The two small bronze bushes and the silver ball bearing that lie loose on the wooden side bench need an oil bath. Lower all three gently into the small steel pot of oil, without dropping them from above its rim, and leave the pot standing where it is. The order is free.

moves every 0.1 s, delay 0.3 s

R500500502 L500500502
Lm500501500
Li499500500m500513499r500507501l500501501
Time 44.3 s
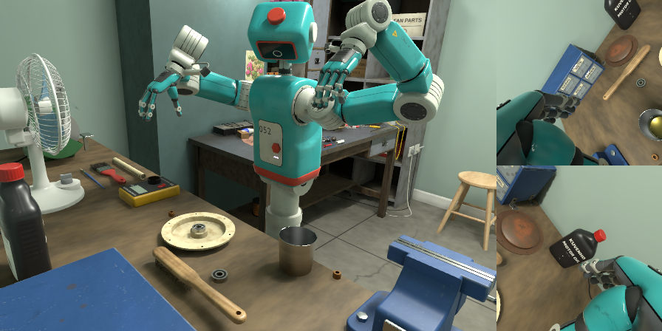C519 R456534429500600500427500432064t510492581i514569582m503570583r492570580l481569568e458520490 L537522405500600500573500568063t510508581i514431582m503430583r492430580l481431568e588522428

L501499502i497500500m500529490r500528496l501516505
Li497500500m501536475r501542478l504536497
Li497500500m501527471r502533465l505540479
R501499502 Lm501512480r501514472l503525470
Lr500502486l501507477
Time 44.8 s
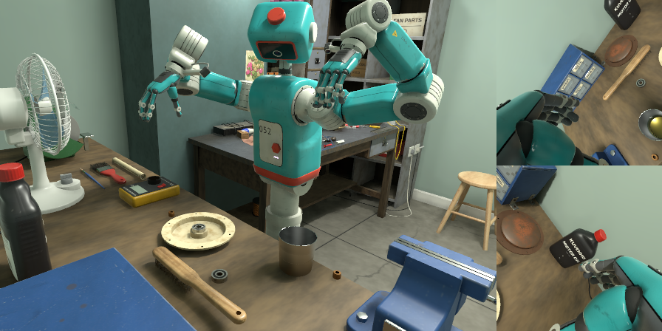C519 R456534429500600500427500432064t510492581i514569582m503570583r492570580l481569568e458520490 L537521405500600500573500568050t510508581i511431582m503465566r493467568l484459570e588522428

Lm500501496r500500497l500500490
Lm500500497r500500498
R500496502e502503495 L501497502
R500489503e502503493 L501489502l501500499e502487503
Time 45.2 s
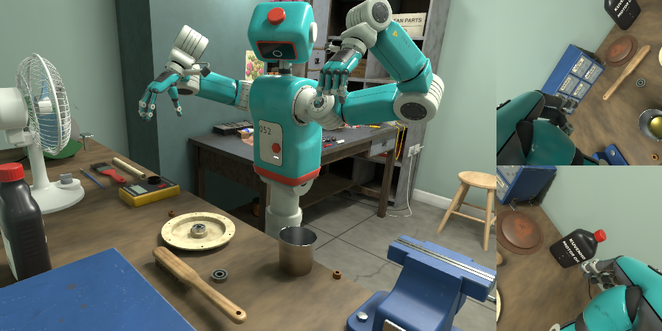C519 R457534429500600500427500432064t510492581i514569582m503570583r492570580l481569568e458520490 L537521405500600500573500568047t510508581i510431582m504472551r493473546l486475542e588522428

R501482503e504499491 L500481502r500500499e503476505
R501478502e506495490 L500478503r500500499l500500499e503472505
R500480502e507495490 L500480503r500500499l500500499e503475504
R500487502e507500491 L500487502r500500499e502483503
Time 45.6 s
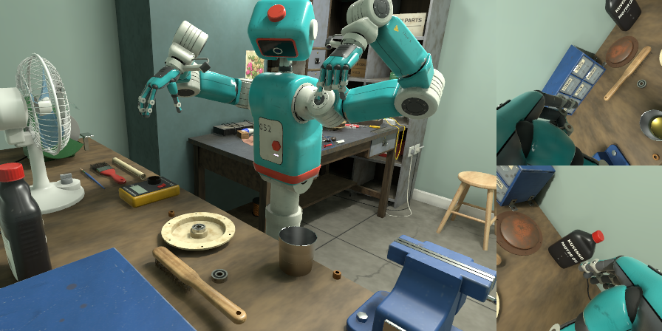C519 R457530429500600500427500432064t510492581i514569582m503570583r492570580l481569568e459520488 L538517405500600500573500568047t510508581i510431582m504472550r493473545l486475541e589516429

Re506505492 L500495501e501492502
R500500501
hold
hold
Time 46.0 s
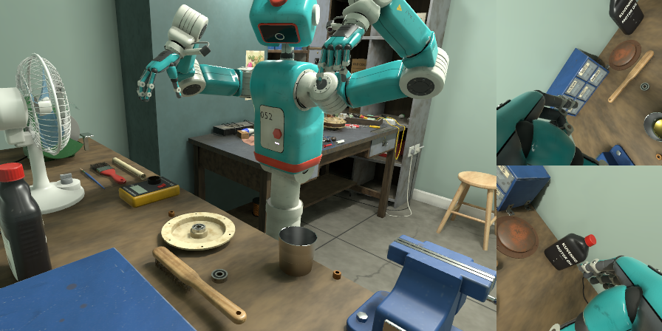C519 R457524429500600500427500432064t510492581i514569582m503570583r492570580l481569568e461520484 L537512405500600500573500568047t510508581i510431582m504472550r493473544l486475540e590509431

hold
hold
L501501499500501501500
L500505493500502502500
L499509486500503503500
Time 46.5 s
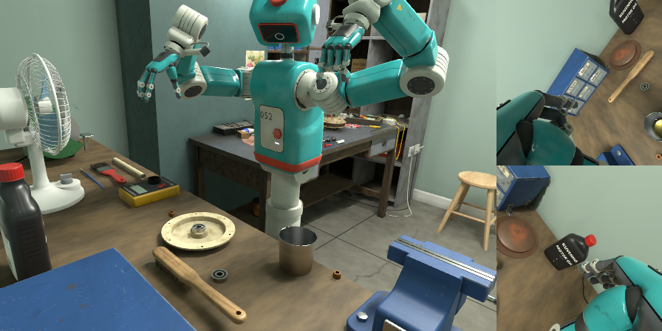C519 R457524429500600500427500432064t510492581i514569582m503570583r492570580l481569568e461520484 L537511405500600500573500568047t510508581i510431582m504472550r493473544l486475540e590509431

L497515480500505505500
L494521476500507506500
L490528473500508505500
L484536472501509504500e480534484
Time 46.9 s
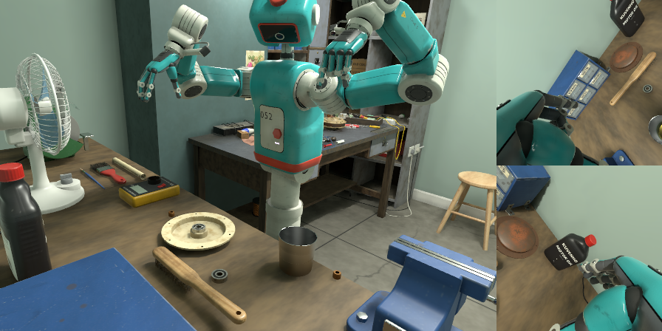C519 R457524429500600500427500432064t510492581i514569582m503570583r492570580l481569568e461520484 L537515398495600501576503565047t510508581i510431582m504472550r493473544l486475540e588515427

R500499503 L477544475501510503500e474536485
L470548480500512501500e467540487
L463551486500514500500e460540490
L457551494499516498500e456535494
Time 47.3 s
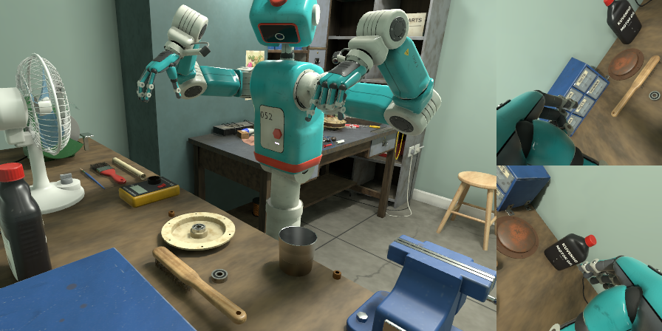C519 R456524429500600500427500432064t510492581i514569582m503570583r492570580l481569568e461520484 L528533385489599504585507552047t510508581i510431582m504472550r493473544l486475540e580530420

L453548503498517497500e455530498
L452542510497518496500e455525502
L454536515497518496500e457519504
L459529518497516497500e463514506
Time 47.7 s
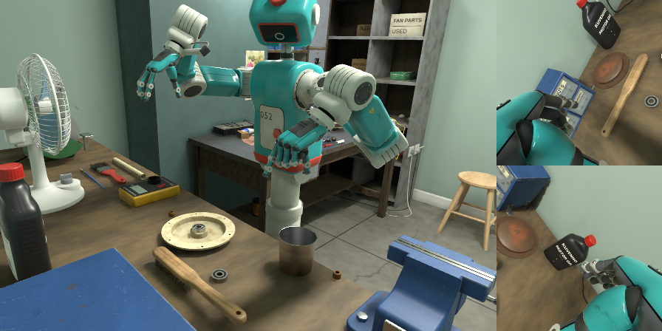C519 R456524429500600500427500432064t510492581i514569582m503570583r492570580l481569568e461520484 L512552382492600505594506533047t510508581i510431582m504472550r493473544l486475540e563545417

L466522518497513497500e469510507
L475515515497510498500e476506506
L485508511498507499500e484503504
L494503506
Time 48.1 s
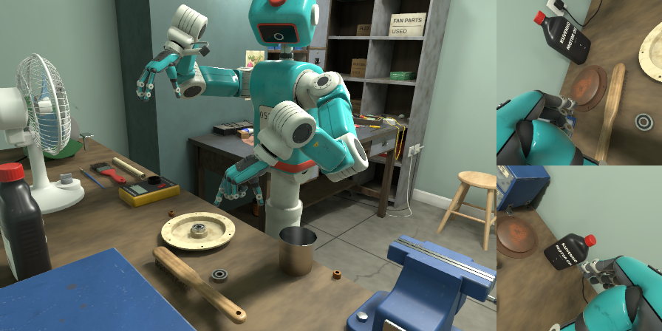C519 R456524429500600500427500432064t510492581i514569582m503570583r492570580l481569568e461520484 L494565387499600502599501510047t510508581i510431582m504472550r493473544l486475540e548552419

hold
L501499502
hold
hold
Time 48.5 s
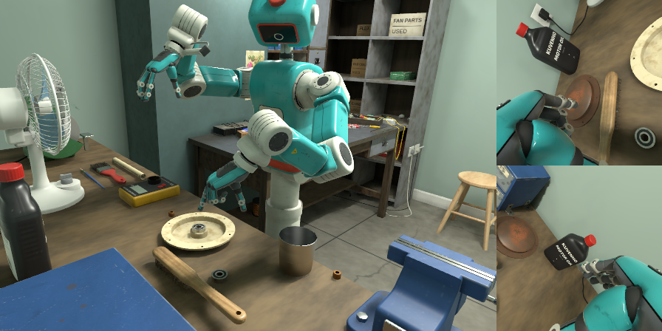C519 R457524429500600500427500432064t510492581i514569582m503570583r492570580l481569568e461520484 L490568390500600500600500504047t510508581i510431582m504472550r493473544l486475540e544554421

hold
hold
L501498504
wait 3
L501508502t500493501i500512501
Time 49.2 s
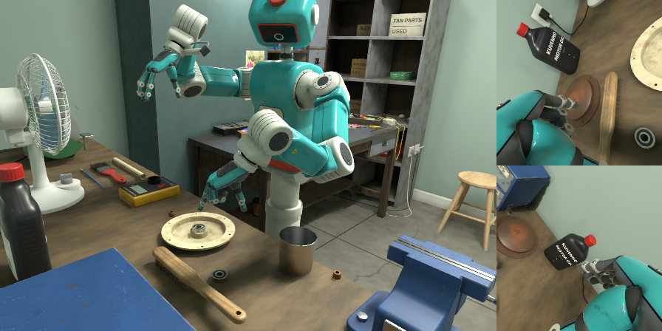C519 R456524429500600500427500432064t510492581i514569582m503570583r492570580l481569568e461520484 L490568390500600500600500504047t510508581i510431582m504472550r493473544l486475540e544554421

L501519502
L501531503t500493500i500505500
L501538503499500500500t500495500i500502500
L501541502t500496500
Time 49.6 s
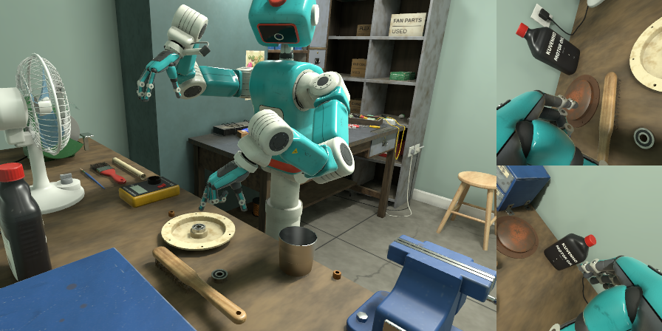C519 R456524429500600500427500432064t510492581i514569582m503570583r492570580l481569568e461520484 L490570390500600500600500504040t510504582i510438583m504472550r493473544l486475540e545555422

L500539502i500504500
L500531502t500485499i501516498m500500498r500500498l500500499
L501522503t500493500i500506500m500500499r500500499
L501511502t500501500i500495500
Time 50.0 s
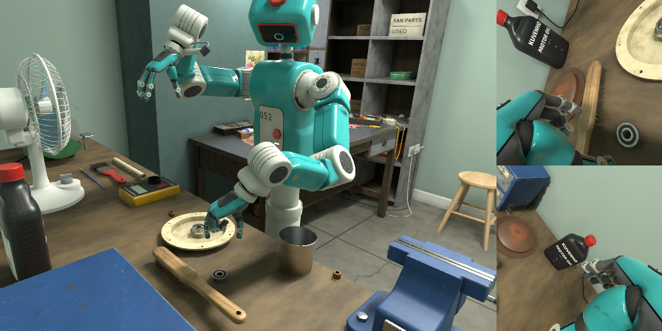C519 R456524429500600500427500432064t510492581i514569582m503570583r492570580l481569568e461520484 L490586390500600500600500504031t510497582i510442583m504472550r493473544l486475540e546561425

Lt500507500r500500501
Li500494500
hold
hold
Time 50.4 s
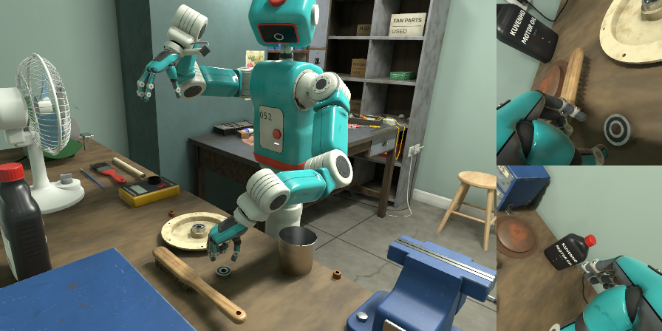C519 R456524429500600500427500432064t510492581i514569582m503570583r492570580l481569568e461520484 L490595390500600500600500504023t510492582i510446583m504472548r493474543l486475539e546562427

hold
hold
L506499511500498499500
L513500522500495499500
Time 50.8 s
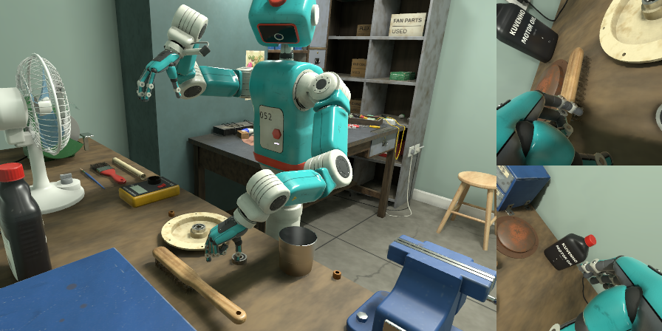C519 R456524429500600500427500432064t510492581i514569582m503570583r492570580l481569568e461520484 L490595390500600500600500504028t510496582i510443583m504472548r493474544l486475539e546562427

L519501531500491500500
L521501535500489500500
L519500531500490500500
L513500523500494500500
